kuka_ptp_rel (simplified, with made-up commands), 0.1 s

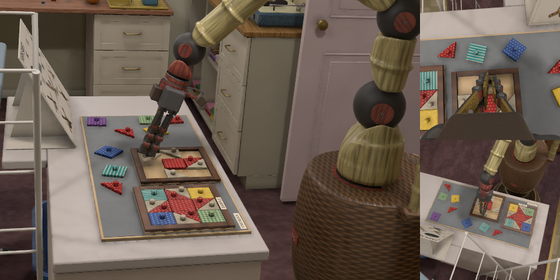R joints 13 -4 45 95 13 26 -28, 593 -99 62, 33 3 -95, 8 -100 0, 7. Torso joints 181. Camera 698 1558 795, -15 -91 -39, -99 12 8

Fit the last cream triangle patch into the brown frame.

PTP_REL {A1 -0.03, A2 0.22, A3 0.17, A4 -0.04, A5 0.09, A6 -0.27, A7 -0.07}
GRIP(5.2)
